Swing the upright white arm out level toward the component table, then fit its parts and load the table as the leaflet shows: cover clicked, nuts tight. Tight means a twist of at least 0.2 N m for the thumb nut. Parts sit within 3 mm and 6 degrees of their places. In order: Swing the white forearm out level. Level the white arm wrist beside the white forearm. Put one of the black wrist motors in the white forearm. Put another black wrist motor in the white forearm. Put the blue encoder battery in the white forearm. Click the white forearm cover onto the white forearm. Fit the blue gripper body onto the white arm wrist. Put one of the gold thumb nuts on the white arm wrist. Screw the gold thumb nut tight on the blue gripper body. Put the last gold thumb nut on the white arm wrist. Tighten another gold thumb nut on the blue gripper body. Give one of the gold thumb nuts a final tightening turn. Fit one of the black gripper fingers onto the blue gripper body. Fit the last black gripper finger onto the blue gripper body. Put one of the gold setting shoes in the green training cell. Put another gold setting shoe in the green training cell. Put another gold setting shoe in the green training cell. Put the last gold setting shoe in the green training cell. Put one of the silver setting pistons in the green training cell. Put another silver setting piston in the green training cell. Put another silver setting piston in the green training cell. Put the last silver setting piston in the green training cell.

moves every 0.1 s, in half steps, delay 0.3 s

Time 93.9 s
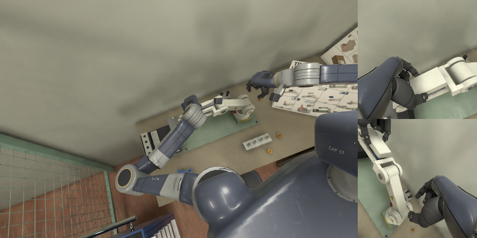C566 R563678350500600500429500571021t515522624i515572626m507543574r490540566l478539560e661632336 L501691340522597509537500407024t518480624i518428626m507455563r490457556l478458550e443656257

L501508498
L501508498
L501510498
L501510498
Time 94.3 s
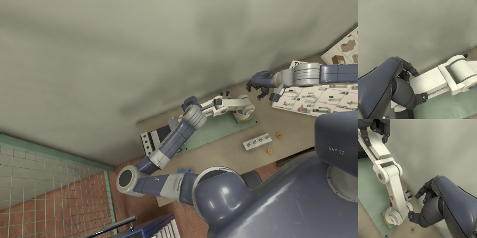C566 R563678350500600500429500571021t515522624i515572626m507543574r490540566l478539560e661632336 L501693340522597509537500407024t518480624i518428626m507455563r490457556l478458550e443656256

L499508497
L499506497
L501506498
hold
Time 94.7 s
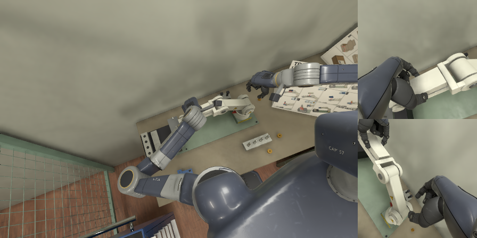C566 R563678350500600500429500571021t515522624i515572626m507543574r490540566l478539560e661632336 L501695340522597509537500407024t518480624i518428626m507455563r490457556l478458550e444658255

hold
L501500498
hold
L501500498
